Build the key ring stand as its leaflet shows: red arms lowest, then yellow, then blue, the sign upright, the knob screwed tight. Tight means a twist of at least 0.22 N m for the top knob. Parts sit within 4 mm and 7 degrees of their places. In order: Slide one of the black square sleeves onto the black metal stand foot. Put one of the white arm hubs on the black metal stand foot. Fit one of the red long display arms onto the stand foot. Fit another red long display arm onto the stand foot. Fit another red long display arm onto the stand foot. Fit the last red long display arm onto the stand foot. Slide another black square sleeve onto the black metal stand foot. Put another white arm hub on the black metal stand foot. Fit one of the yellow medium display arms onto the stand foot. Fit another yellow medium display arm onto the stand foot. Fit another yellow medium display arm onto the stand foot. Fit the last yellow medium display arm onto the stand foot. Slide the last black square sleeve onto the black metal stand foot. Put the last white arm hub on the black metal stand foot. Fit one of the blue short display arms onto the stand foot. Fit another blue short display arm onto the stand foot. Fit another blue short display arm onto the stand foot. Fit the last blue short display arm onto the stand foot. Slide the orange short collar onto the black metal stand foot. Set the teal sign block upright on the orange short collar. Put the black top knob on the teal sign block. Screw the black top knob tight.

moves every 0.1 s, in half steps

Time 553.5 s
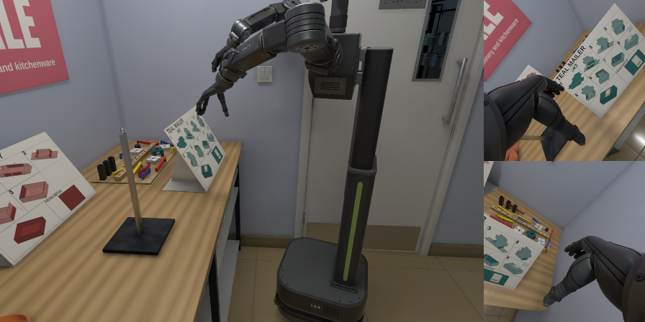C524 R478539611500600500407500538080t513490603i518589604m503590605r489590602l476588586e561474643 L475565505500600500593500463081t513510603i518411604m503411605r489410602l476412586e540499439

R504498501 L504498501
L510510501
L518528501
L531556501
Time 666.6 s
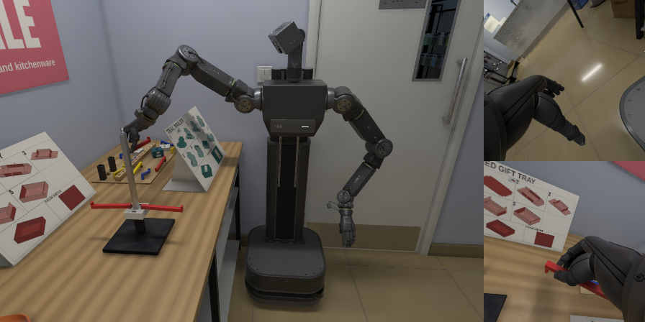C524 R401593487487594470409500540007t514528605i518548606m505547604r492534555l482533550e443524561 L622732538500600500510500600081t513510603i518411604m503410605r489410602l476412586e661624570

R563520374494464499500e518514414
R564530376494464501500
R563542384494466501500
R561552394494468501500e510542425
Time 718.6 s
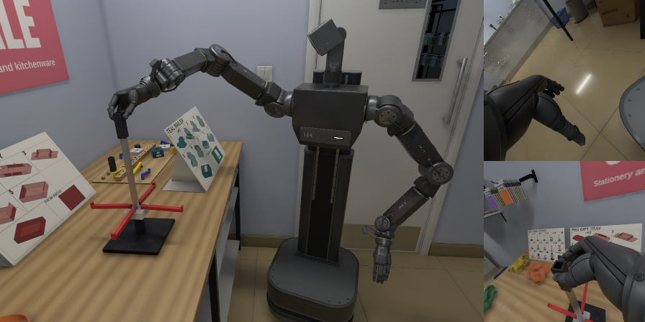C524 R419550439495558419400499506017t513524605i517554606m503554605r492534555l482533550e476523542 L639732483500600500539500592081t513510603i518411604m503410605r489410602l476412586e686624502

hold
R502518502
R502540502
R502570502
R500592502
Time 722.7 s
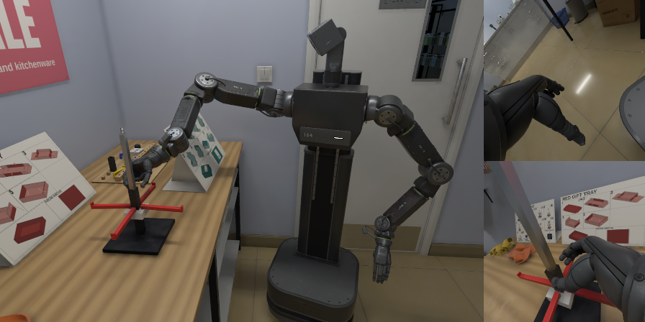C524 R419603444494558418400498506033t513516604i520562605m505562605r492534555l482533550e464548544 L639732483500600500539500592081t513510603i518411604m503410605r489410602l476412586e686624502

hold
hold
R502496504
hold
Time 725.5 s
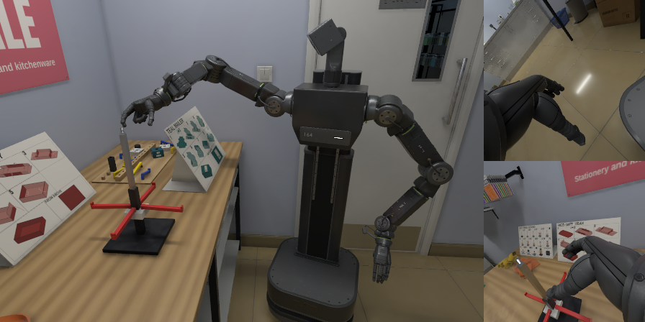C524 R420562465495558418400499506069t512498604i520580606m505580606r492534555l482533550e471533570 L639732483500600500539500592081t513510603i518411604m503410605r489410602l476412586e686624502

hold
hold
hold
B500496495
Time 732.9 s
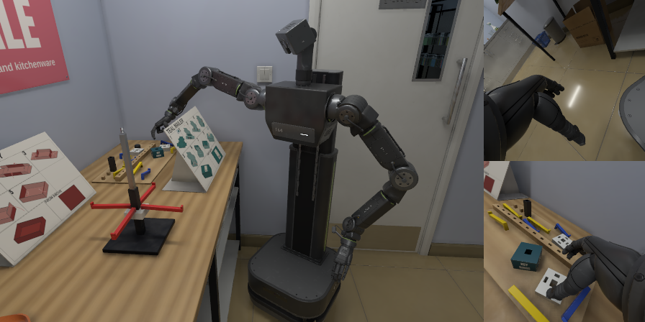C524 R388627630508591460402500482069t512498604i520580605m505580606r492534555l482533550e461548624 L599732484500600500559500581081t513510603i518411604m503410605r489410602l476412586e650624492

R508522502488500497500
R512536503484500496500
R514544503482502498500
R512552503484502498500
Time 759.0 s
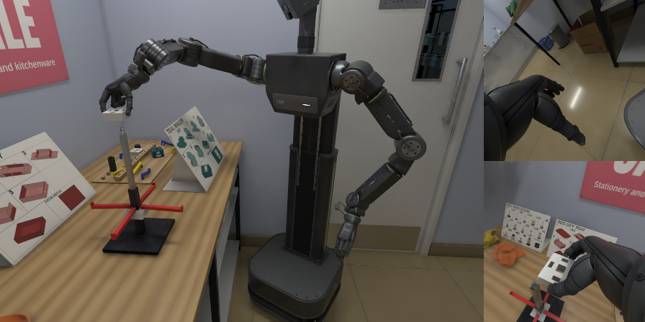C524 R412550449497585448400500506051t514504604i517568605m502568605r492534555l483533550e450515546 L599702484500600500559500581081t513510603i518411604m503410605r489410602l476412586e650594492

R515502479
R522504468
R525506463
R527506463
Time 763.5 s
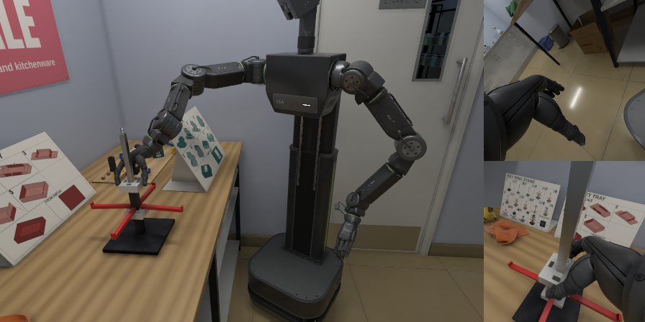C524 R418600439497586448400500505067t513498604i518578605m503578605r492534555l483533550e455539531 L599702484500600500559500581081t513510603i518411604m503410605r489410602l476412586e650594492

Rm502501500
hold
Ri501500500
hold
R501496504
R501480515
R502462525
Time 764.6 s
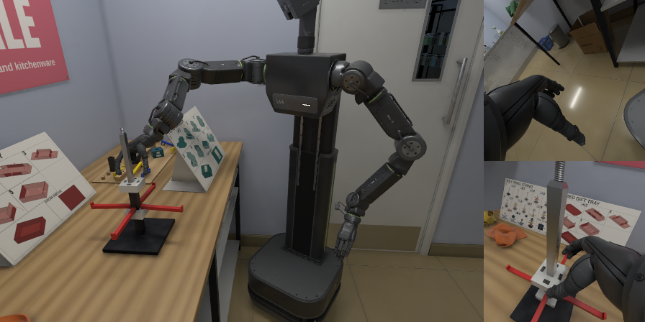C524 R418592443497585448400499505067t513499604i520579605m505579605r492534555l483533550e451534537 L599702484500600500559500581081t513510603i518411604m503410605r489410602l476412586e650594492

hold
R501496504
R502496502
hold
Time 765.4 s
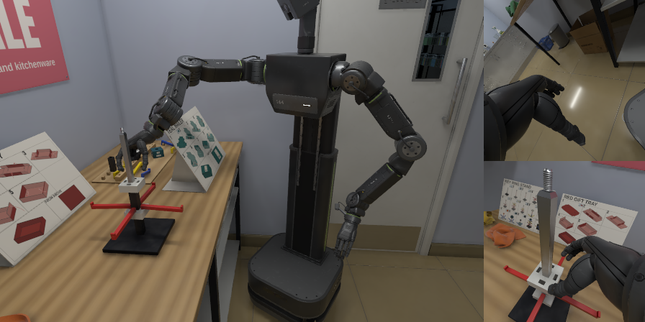C524 R418590446497586448400500506053t513506604i520572606m505572605r492534555l483533550e449531540 L599702484500600500559500581081t513510603i518411604m503410605r489410602l476412586e650594492

R472478596498504489500t500511500i500489500m500488500
R459484616498504489500t500511500i500489500m500490500
R450494628498504489500i500494500m500495500e465488619
R443506633498504489500t500503500i500495500m500496500
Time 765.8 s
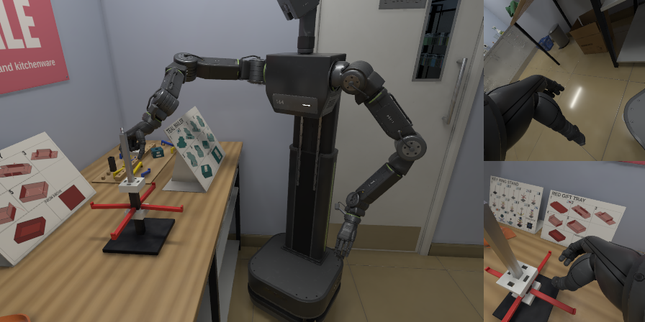C524 R413588463501585447400506508028t513519605i520559606m505559605r492534555l483533550e443529557 L599702484500600500559500581081t513510603i518411604m503410605r489410602l476412586e650594492

R439516634498504489500i500499500m500499500
R437524631498504491500t501508498i499494498m500495498r500500499l500500499
R437528631500504492500t500501500i500499500m500499500r499500500l499500500
R438532629499502494500t500507499i500496499m500496499r500500499l500500499
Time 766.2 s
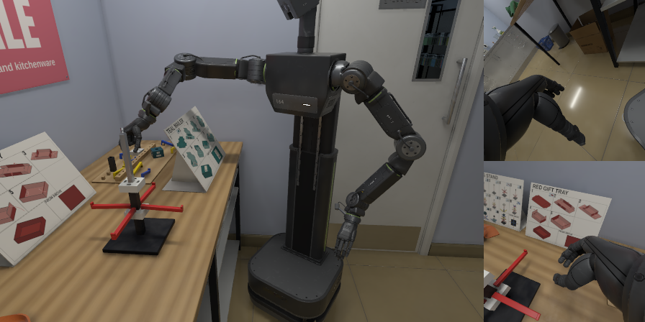C524 R403591483504584446401511510019t513524604i519555605m505555604r492534555l482533550e441531576 L599702484500600500559500581081t513510603i518411604m503410605r489410602l476412586e650594492

R440534630499502494500t499498501i501502501m500502501r500500501l500500501e506518600
R442536630499502496500e512516599
R446536631e516518594
R449536632498502498500i500501500e520520591
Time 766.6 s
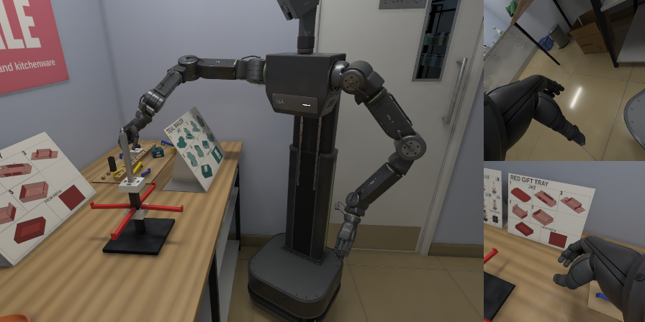C524 R393597504506584445402514511022t512522605i520557605m505557605r492534556l482533551e442534592 L599702484500600500559500581081t513510603i518411604m503410605r489410602l476412586e650594492

R451538634t500499500
R455536635l500500499
R457536636
R460534639
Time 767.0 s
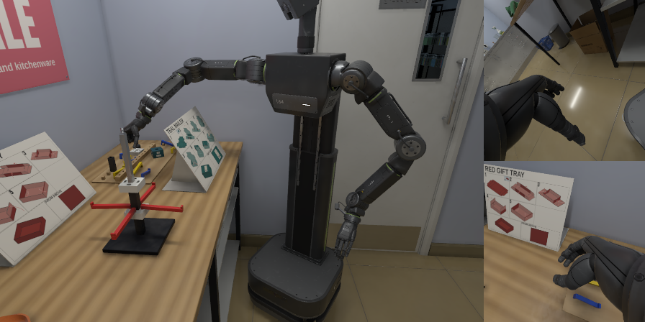C524 R386603526506583445402515512023t512521605i520557605m505557605r492534556l482533550e447538606 L599702484500600500559500581081t513510603i518411604m503410605r489410602l476412586e650594492

R466532640
R470530641
R476528642
R480528643500500502500
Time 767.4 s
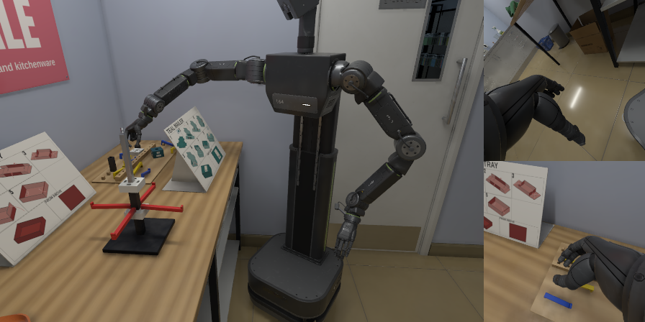C524 R381608548506583445402515511023t512521605i520557605m505557605r492534556l482533550e453540617 L599702484500600500559500581081t513510603i518411604m503410605r489410602l476412586e650594492

R484528644
R490526643501498504500
R496524645501498504500
R502522646501498506500
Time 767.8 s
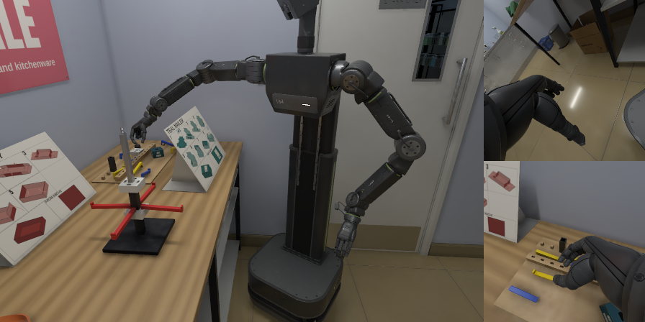C524 R379613571506583445402514511023t512521605i520557605m505557605r492534556l482533550e459542625 L599702484500600500559500581081t513510603i518411604m503410605r489410602l476412586e650594492

R510522646501498506500e557534556
R519522644501498506500
R530524640501496506500
R543524637501494506500
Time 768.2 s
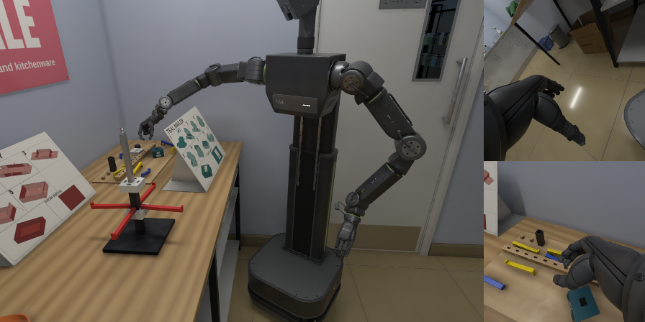C524 R381616594503584445401510510023t512521605i520557605m505557605r492534556l482533550e469548634 L599702484500600500559500581081t513510603i518411604m503410605r489410602l476412586e650594492

R554526631502494509500
R569526620502494511500
R579526604502494511500
R584526583502494511500
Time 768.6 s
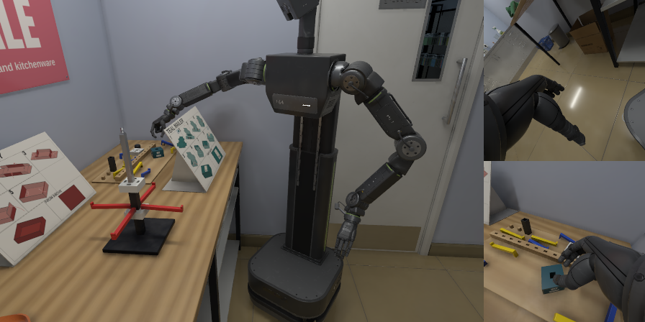C524 R391621614501584446400505507023t512521605i520557605m505557605r492534556l482533550e483556642 L599702484500600500559500581081t513510603i518411604m503410605r489410602l476412586e650594492

R581524559502496511500
R570520536500496508500
R557516521
R537510510
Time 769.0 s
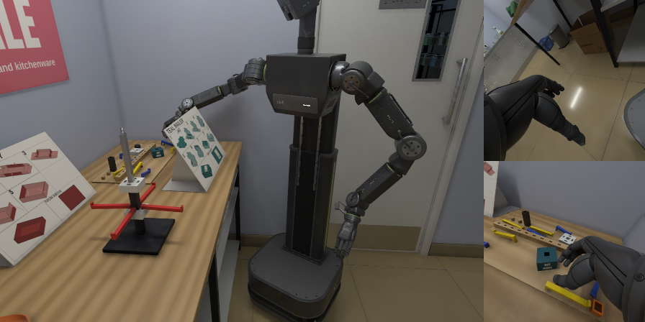C524 R403624622498584446400500505023t512521605i520557605m505557605r492534556l482533550e496561646 L599702484500600500559500581081t513510603i518411604m503410605r489410602l476412586e650594492

hold
hold
hold
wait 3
R501498496
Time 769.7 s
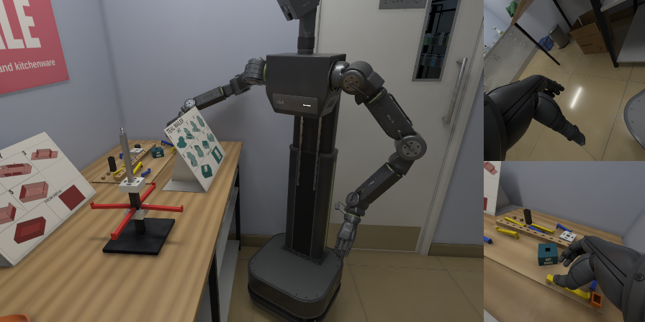C524 R405625623498584446400500504023t512521605i520557605m505557605r492534556l482533550e498562646 L599702484500600500559500581081t513510603i518411604m503410605r489410602l476412586e650594492

R501500494
hold
hold
R500498498
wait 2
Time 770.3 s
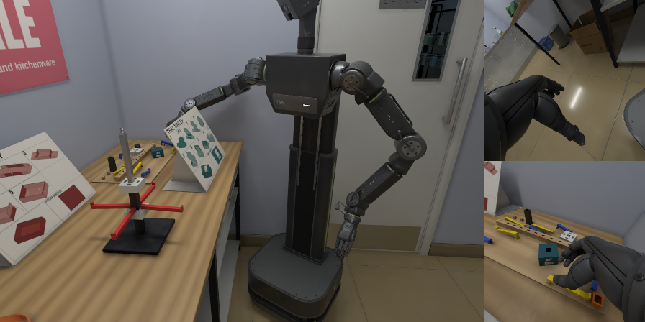C524 R405625622498584446400500504023t512521605i520557605m505557605r492534556l482533550e498562646 L599702484500600500559500581081t513510603i518411604m503410605r489410602l476412586e650594492

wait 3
R500518498
R500540498
R500560498
R500570498
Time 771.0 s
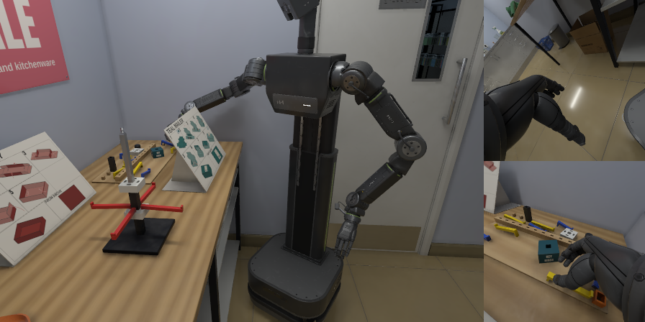C524 R405630622498584446400500504023t512521605i520557605m505557605r492534556l482533550e497565644 L599702484500600500559500581081t513510603i518411604m503410605r489410602l476412586e650594492

R500566498502498500500
R500554498
R500532498
hold
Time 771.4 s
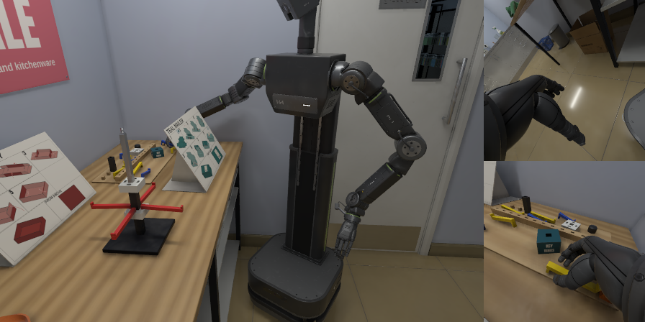C524 R405639622498584446400500503023t512521605i520557605m505557605r492534556l482533550e496572641 L599702484500600500559500581081t513510603i518411604m503410605r489410602l476412586e650594492

hold
hold
hold
Rt501507500i497494500m498494500
Rt501508500i498493500m498491500
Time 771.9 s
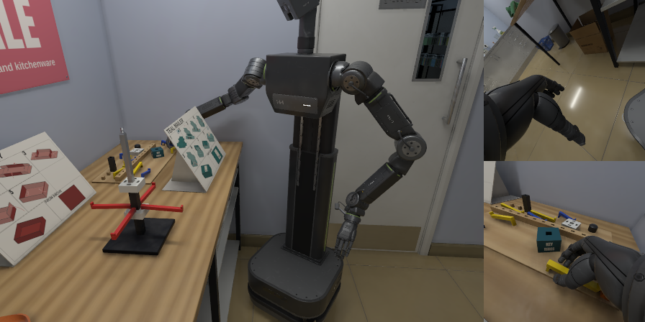C524 R405640622498585447400500503018t513524605i519555606m504555605r492534556l482533550e496573640 L599702484500600500559500581081t513510603i518411604m503410605r489410602l476412586e650594492

Ri498493500
Ri500495500m500495500
Rt500503500m500496499
Rt500505499i500495499m500494498
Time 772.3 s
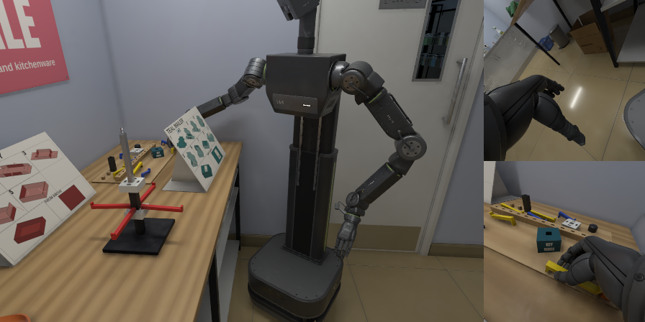C524 R405640622498585447400500503009t513527605i518549606m503549606r492534556l482533550e496573640 L599702484500600500559500581081t513510603i518411604m503410605r489410602l476412586e650594492

Rt500507499i499494499m500493498
Rt500509497i499493498m501493497
Rt500511497i499493498
Rt500514495i499493497
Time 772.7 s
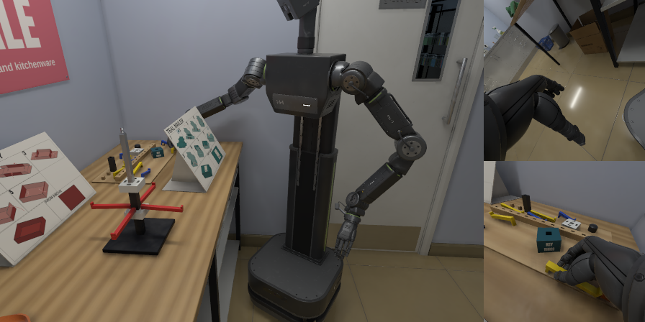C524 R405640622498585447400500503007t513527605i517548606m504547605r492534556l482533550e496573640 L599702484500600500559500581081t513510603i518411604m503410605r489410602l476412586e650594492

hold
hold
R502480498
R500460498
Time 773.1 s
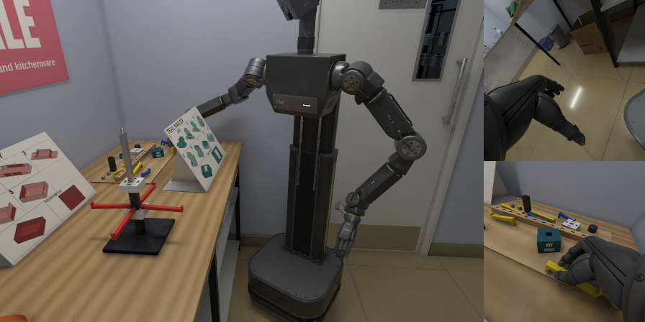C524 R405639622498585447400500503007t513528605i517548605m504547605r492534556l482533550e496572641 L599702484500600500559500581081t513510603i518411604m503410605r489410602l476412586e650594492

R499444496500494500500
R497436487498486500500
R495432468498478498500
R490426446499474496500
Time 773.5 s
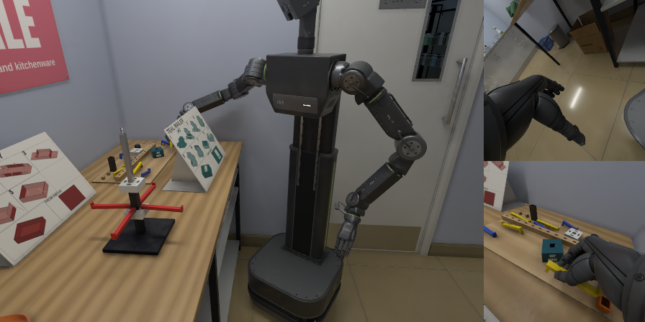C524 R404629619503584446400501496007t513528605i517548606m504547605r492534556l482533550e496567643 L599702484500600500559500581081t513510603i518411604m503410605r489410602l476412586e650594492

R486422419499472496500
R484422398501472496500
R484426380501476496500
R484430371501480496500
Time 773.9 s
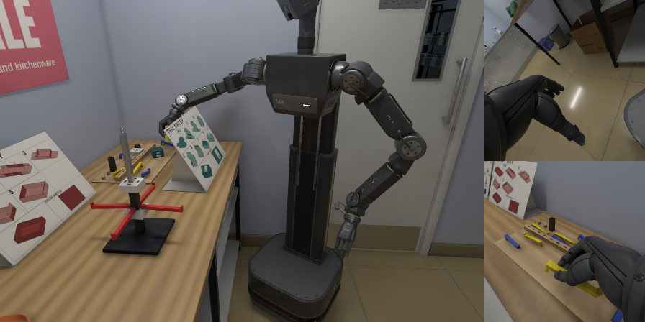C524 R401617604512585448402503482007t513528605i517548606m504547605r492534556l482533550e489559644 L599702484500600500559500581081t513510603i518411604m503410605r489410602l476412586e650594492

R487434366500482498500
R488436364502486498500
R492440363502488498500
R493442361502490498500
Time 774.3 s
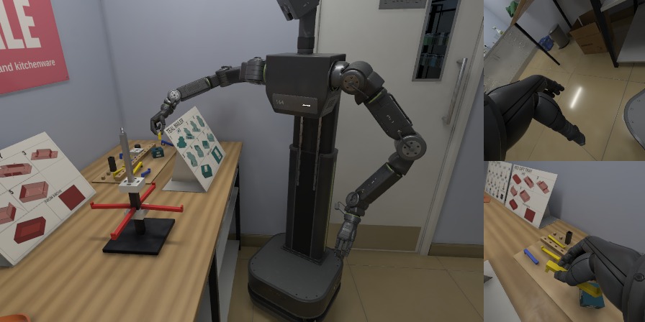C524 R399607583517585450403504474007t513528605i517548606m504547605r492534556l482533550e480550642 L599702484500600500559500581081t513510603i518411604m503410605r489410602l476412586e650594492

R495444359502492500500
R497444360502494500500
R501446359502496500500
R503448359504496501500
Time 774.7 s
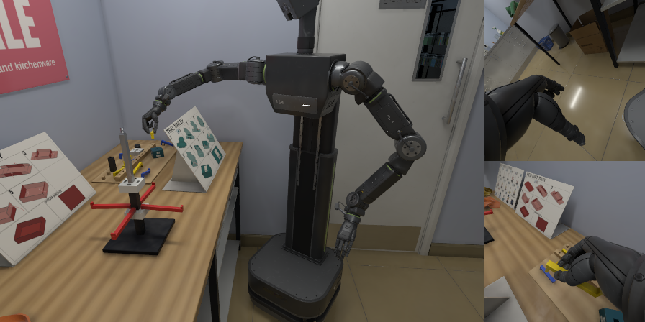C524 R398598560519586453404505471007t513528605i517548606m504547605r492534556l482533550e469543635 L599702484500600500559500581081t513510603i518411604m503410605r489410602l476412586e650594492

R506448358
R506450358504500501500
R510450359503502503500
R512452359503504503500
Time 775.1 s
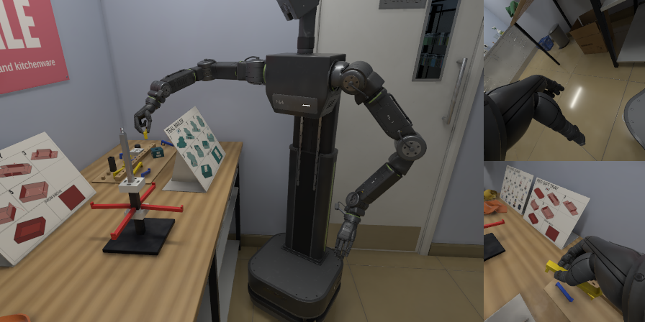C524 R398591538519587455404506471007t513528605i517548606m504547605r492534556l482533550e459540625 L599702484500600500559500581081t513510603i518411604m503410605r489410602l476412586e650594492

R515454360503504503500
R518456358503506503500
R522458357503508503500e446482395
R526462358505508503500e452478387
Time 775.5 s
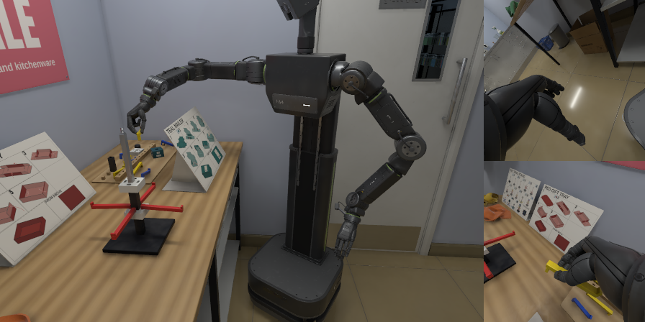C524 R400584515517589457404505474007t513528605i517548606m504547605r492534556l482533550e449538611 L599702484500600500559500581081t513510603i518411604m503410605r489410602l476412586e650594492

R530466359505510503500e458474380
R534470358505512503500
R538476359505514503500
R542482360505514503500
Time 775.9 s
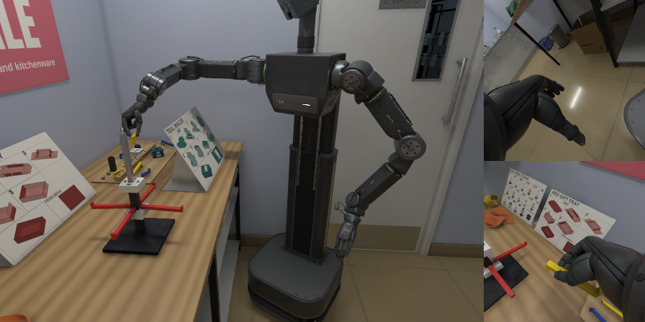C524 R404580492513590459402505480007t513528605i517548606m504547605r492534556l482533550e442534591 L599702484500600500559500581081t513510603i518411604m503410605r489410602l476412586e650594492

R546492361505516503500
R550500362505518503500
R555510367505520503500e513490351
R556520373505520505500
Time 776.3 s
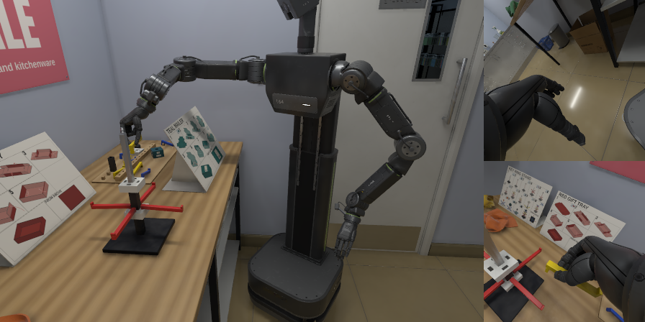C524 R411581470508592461401505490007t513528605i517548606m504547605r492534556l482533550e441533568 L599702484500600500559500581081t513510603i518411604m503410605r489410602l476412586e650594492

R552524389505518505500
R546526408505516505500
R539526429503514503500
R530522449502512502500
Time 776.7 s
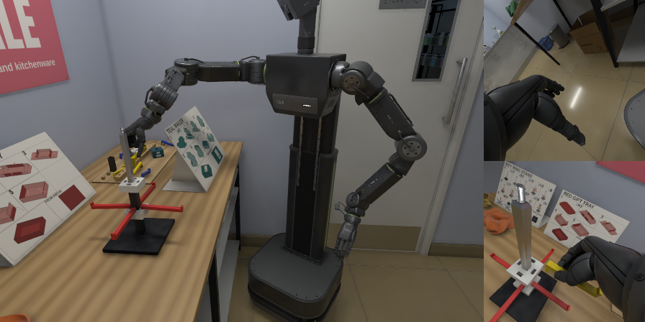C524 R418585455503593463400503499007t513528605i517548606m504547605r492534556l482533550e446534549 L599702484500600500559500581081t513510603i518411604m503410605r489410602l476412586e650594492

R519514470
hold
hold
hold
hold
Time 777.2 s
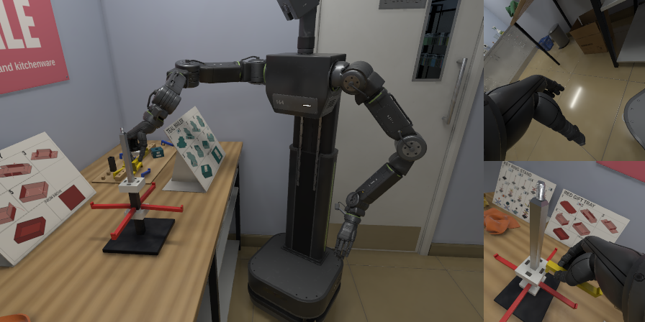C524 R419586452502593463400503502007t513528605i517548606m504547605r492534556l482533550e448535544 L599702484500600500559500581081t513510603i518411604m503410605r489410602l476412586e650594492

hold
hold
R501500504
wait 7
R501504496502500502500
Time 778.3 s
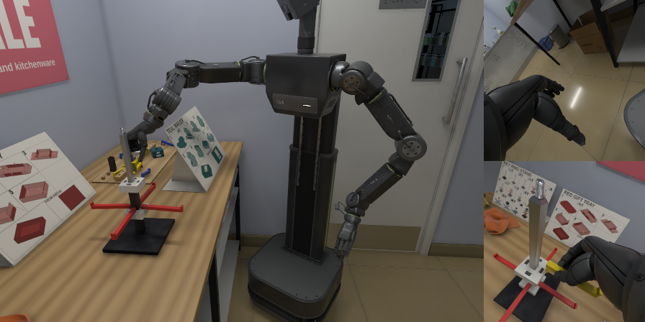C524 R419587452502593463400502502007t513528605i517548606m504547605r492534556l482533550e448535544 L599702484500600500559500581081t513510603i518411604m503410605r489410602l476412586e650594492

R501512488503500503500
R502518482503500505500
R502522482503500505500
R501524488
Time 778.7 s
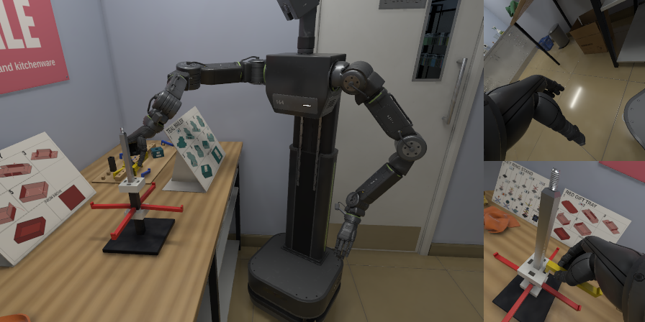C524 R419590450500594465400500502007t513528605i517548606m504547605r492534556l482533550e449536540 L599702484500600500559500581081t513510603i518411604m503410605r489410602l476412586e650594492

R501524496
hold
R502508502
hold
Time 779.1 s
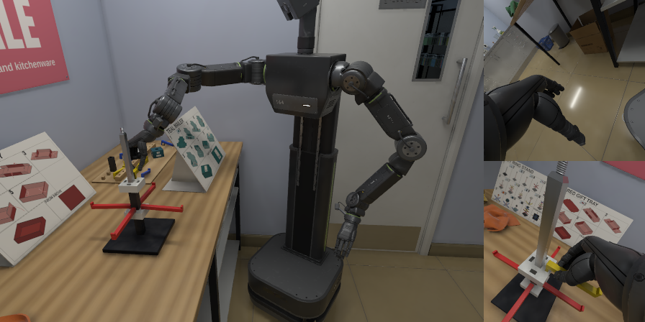C524 R419593449499594465400500502007t513528605i517548606m504547606r492534556l482533550e450538539 L599702484500600500559500581081t513510603i518411604m503410605r489410602l476412586e650594492

hold
hold
R500508502
R500518502
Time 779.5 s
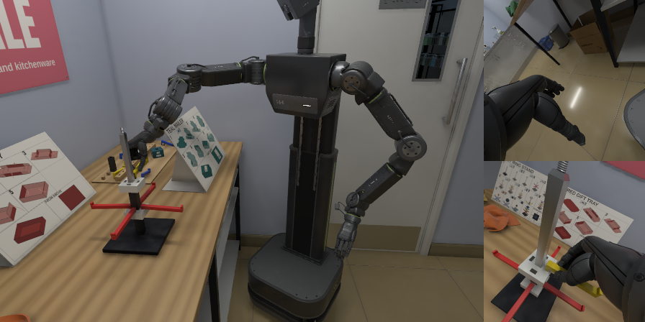C524 R419593449499594465400500502007t513528605i517548606m504547605r492534556l482533550e450538539 L599702484500600500559500581081t513510603i518411604m503410605r489410602l476412586e650594492

hold
R502510502
hold
hold
